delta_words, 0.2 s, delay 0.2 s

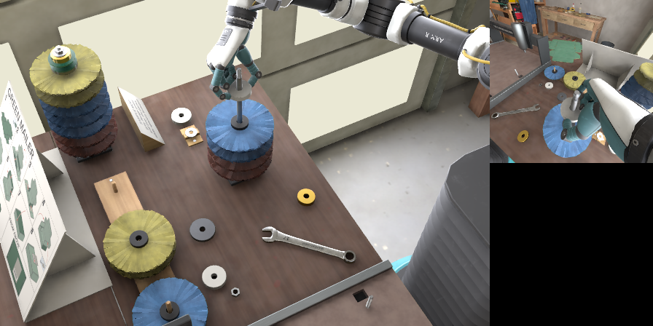R -11 973 898, 30 87 -40, -79 -2 -62, 30, tips 16 16 110, 16 77 110, 6 45 63, -10 42 56, -22 42 51. Base. Camera 1242, 0 81 59, 100 0 0

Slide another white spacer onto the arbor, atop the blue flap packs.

R down 80 away 1 tipaway 0 close 15t501511498i501490498m500500500r500500500l500500500 B500500500
